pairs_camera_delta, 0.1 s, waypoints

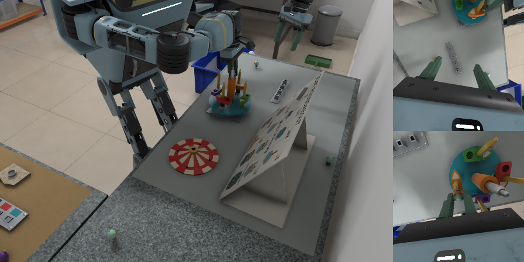R 144 -222 1193, 12 79 60, -48 57 -66, 23. L 338 -336 1159, -22 81 54, -54 -56 63, 77. Base. Camera 1549, 0 -75 -66

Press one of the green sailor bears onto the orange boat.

R: position x=+4 y=+2 z=+1 rotation rx=+1.1 ry=-0.1 rz=+4.2 grip=-22 | L: position x=+0 y=-1 z=+0 rotation rx=+0.2 ry=+0.1 rz=-0.2 | base forward=+0 left=+0 turn_left=+0.0
